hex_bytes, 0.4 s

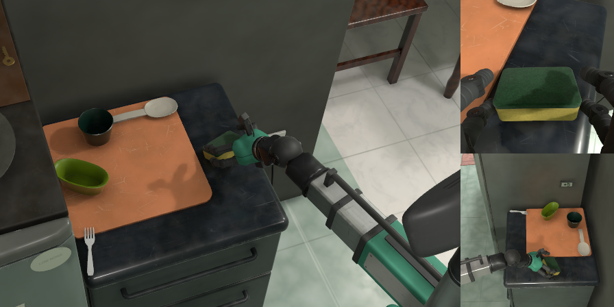R 100 1480 1132, -49 66 57, 76 0 65, 89, tips 18 -53 147, 18 52 147, -18 52 147, -18 -53 147. Camera 1534, 6 80 60, 100 -7 0

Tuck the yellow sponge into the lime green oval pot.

92E80889F7F98AA7F94C98008008008008008008008047F1800800800
